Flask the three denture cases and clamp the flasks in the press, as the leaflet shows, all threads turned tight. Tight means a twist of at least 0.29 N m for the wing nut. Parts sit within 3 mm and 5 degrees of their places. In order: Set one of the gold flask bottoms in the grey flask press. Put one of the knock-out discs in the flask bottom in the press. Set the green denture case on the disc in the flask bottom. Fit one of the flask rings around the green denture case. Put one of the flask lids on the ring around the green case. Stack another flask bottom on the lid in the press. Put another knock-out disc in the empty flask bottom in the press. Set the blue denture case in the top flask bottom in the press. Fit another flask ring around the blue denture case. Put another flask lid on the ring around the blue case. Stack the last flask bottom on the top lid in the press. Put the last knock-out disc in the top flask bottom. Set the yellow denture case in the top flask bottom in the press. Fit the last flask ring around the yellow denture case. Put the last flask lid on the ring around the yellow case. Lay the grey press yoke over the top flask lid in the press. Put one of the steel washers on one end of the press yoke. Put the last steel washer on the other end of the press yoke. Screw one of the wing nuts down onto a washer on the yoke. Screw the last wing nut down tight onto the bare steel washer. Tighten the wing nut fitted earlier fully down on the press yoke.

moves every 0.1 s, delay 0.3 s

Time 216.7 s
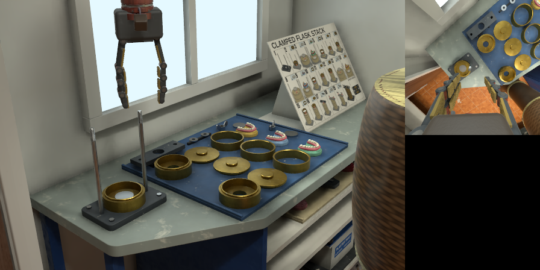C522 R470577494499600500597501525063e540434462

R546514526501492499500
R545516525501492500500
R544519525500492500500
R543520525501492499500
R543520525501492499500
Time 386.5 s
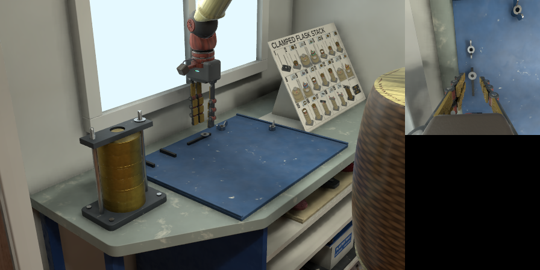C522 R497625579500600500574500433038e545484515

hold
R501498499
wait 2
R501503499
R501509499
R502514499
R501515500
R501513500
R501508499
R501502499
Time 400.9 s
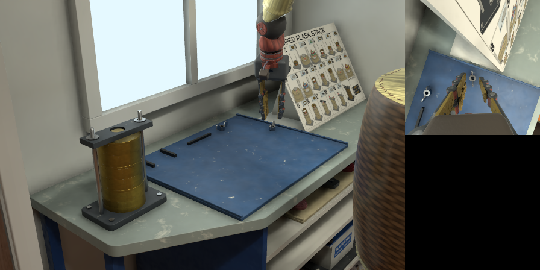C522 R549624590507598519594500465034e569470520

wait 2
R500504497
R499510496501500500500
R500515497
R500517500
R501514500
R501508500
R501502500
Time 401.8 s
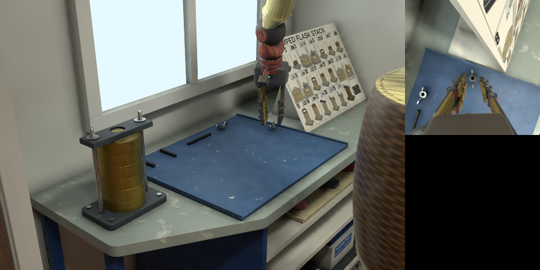C522 R548631589507598519594500465034e568476521

hold
hold
R500498499500499500467
hold
hold
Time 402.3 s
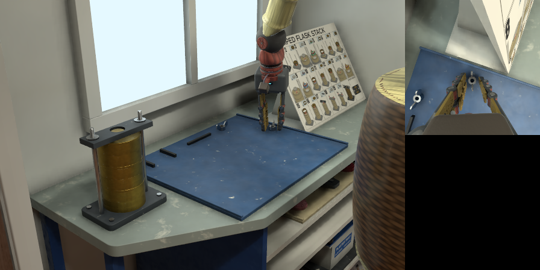C522 R549634590507598520594500465033e568478522

hold
hold
hold
R500498498
hold
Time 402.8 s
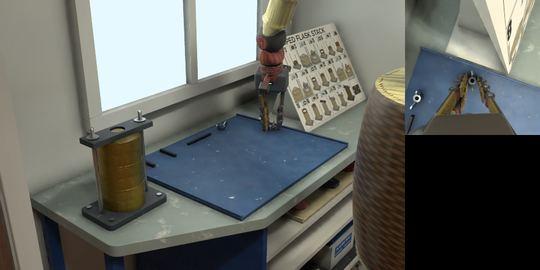C522 R549634590507598519594500466019e568478522

hold
hold
R500497498
R499490497
R496482495
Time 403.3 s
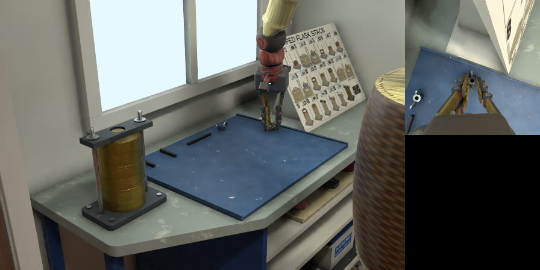C522 R549634590507598519594500466018e568478522

R489472487500499500500
R483467477500497499500
R477466470500494499500
R472469465500493500500
R470473464500493500500
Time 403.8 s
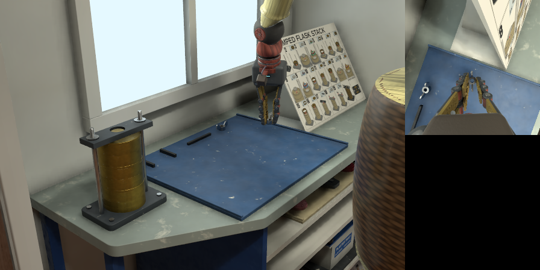C522 R544624585507598520595500468018e566468516

R469476463499493500500
R468478462499492500500
R468477461499492500500
R469477461499492500500
R469477462499491500500
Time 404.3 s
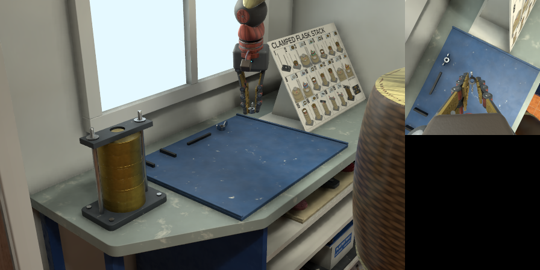C522 R527610567504598521598500481018e559455502

R469478462499491500500
R468477462499491500500
R468477462499491500500
R469477462499491500500
R469477463499491501500
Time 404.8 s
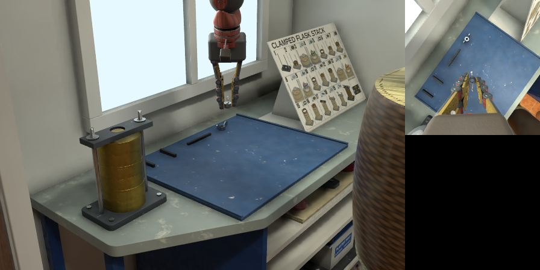C522 R509598547501598522600499497018e552444487

R469477463499491501500
R470478463499491500500
R469478462500492500500
R468480462500492500500
R468482461499492500500
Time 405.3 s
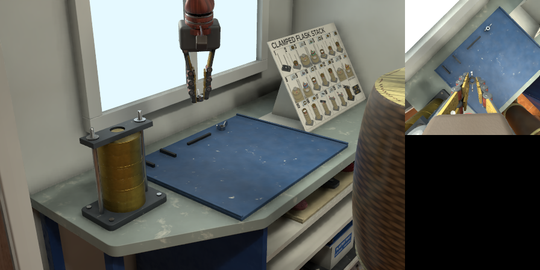C522 R491587527498598521599499514018e548437473

R468484461499492501500
R468487461499493501500
R469493463499493500500
R471499466499494500500
R480505475499496501500
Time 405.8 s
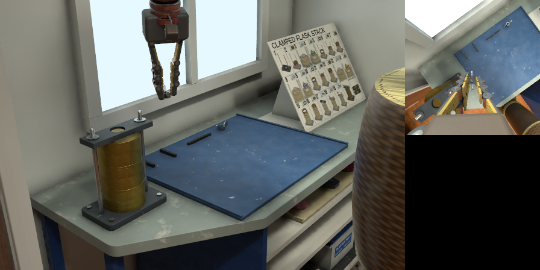C522 R473578507495598521596499528018e543434461

R489507485500498501500
R497504495500499501500
R501500499
hold
hold
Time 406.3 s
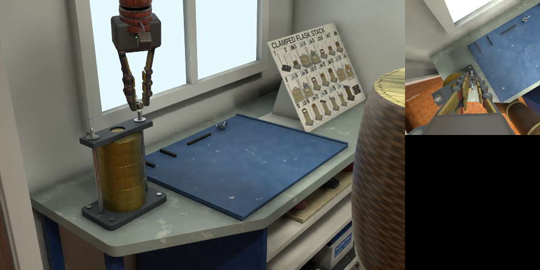C522 R462581496494598520594499534018e537437456

hold
hold
R502499501
hold
R503498501
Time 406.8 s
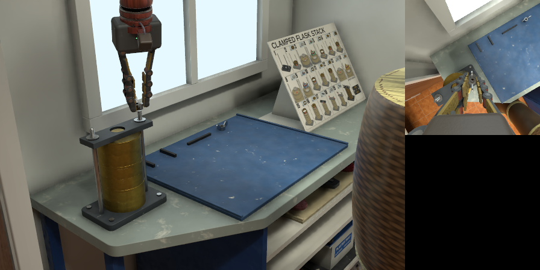C522 R462581496493598520594500534018e537437456

hold
hold
hold
hold
hold
hold
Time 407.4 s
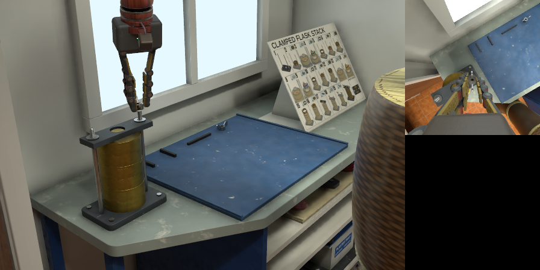C522 R462581496493598520594500534018e537437457

hold
hold
R503498500
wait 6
R501501500
R501504500
R501507500
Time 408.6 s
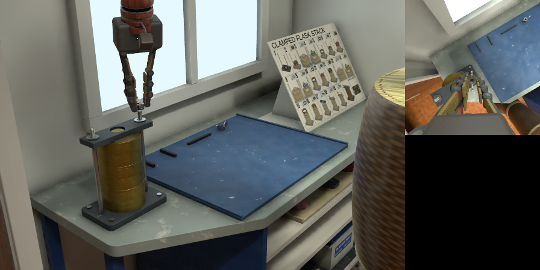C522 R463581496493598520594500534018e537437457

R501507500
R502506500
R502505500
hold
hold
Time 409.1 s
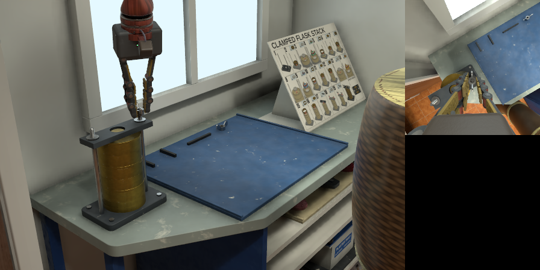C522 R462585496493598520594500534018e535439457

R501500500499507500500
R501500500499515500500
R501500500500519500500
R501500499500519501500
R501500499500519501500
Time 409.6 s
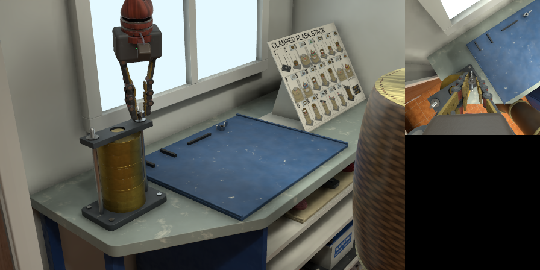C522 R462586496496598520597499524018e534441457

R501500500500519501500
R501500500500519501500
R501499500500519501500
R501499500500519501500
R501499500500519501500
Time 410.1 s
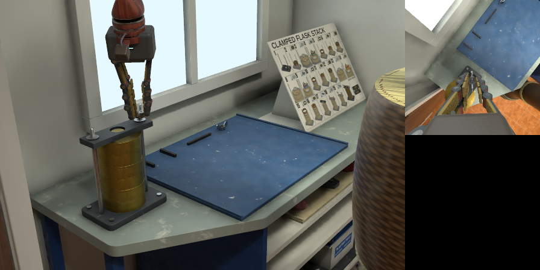C522 R462586496503598521599499489018e532443457

R501499500500519501500
R501500500500518501510
R501500500500511501509
hold
hold
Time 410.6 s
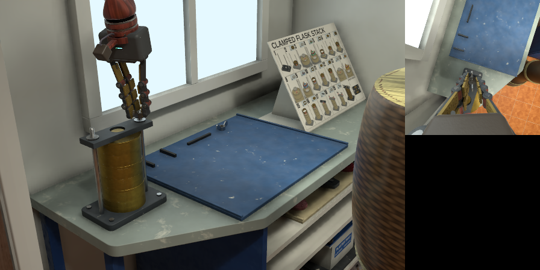C522 R462586496510598519590499456018e529446458

hold
R501498500
R502496500499500501500
R503494501495500503500
R503491502490500505500
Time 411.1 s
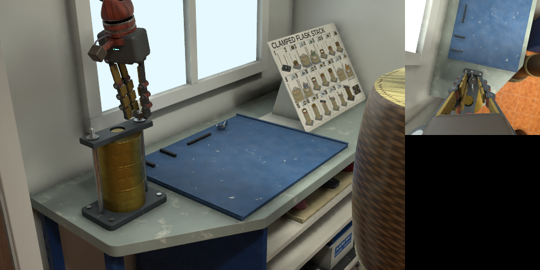C522 R461586496510598518589500454027e529446458

R502489503487500506500
R501489503488500506473
R495493504493500504500
R489497505497500501500
R486500506
